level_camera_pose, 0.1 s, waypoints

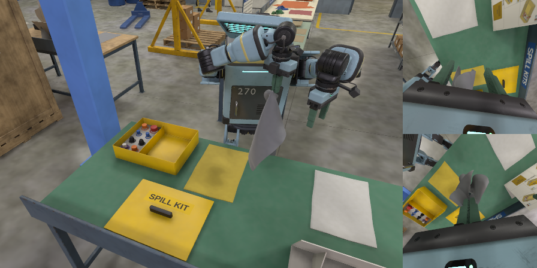R 282 466 924, 0 100 1, 66 0 -75, 2. L 400 513 779, 0 100 0, -76 1 -65, 70. Base. Camera 996, -1 59 81, 100 1 0
R570617481500600501566500425002 L600628445500600500424501435070 B500500500

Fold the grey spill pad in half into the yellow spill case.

R570616481500600501566501425001 L600628445500600500425500434070 B500503550
